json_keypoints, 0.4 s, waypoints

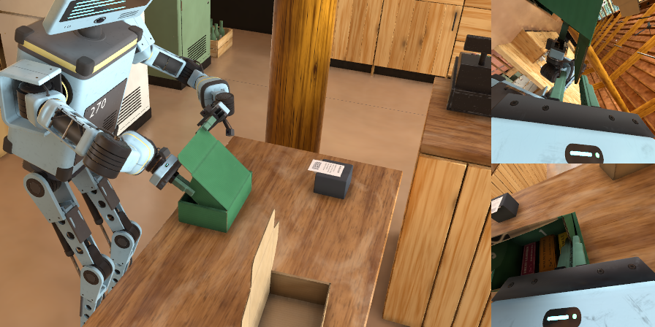R 456 -125 121, 86 -1 -51, -5 -100 -7, 2. L 407 86 217, 0 -100 0, 64 -1 76, 26. Base. Camera 1059 -1475 1148, -26 81 -53, 95 32 4
{"right": {"points": [352.9, -123.7, 182.4, 456.3, -113.6, 121.4, 455.2, -135.6, 119.9]}, "left": {"points": [407.8, 206.0, 217.9, 422.1, 85.9, 234.9, 392.6, 86.1, 199.9]}, "base": [0.0, 0.0, 0.000]}

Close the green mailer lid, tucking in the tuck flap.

{"right": {"points": [352.3, -123.7, 181.8, 456.3, -114.6, 121.8, 455.3, -134.6, 120.4]}, "left": {"points": [407.8, 206.0, 217.6, 413.9, 85.9, 224.8, 401.0, 86.0, 209.5]}, "base": [0.1, 0.0, 0.000]}
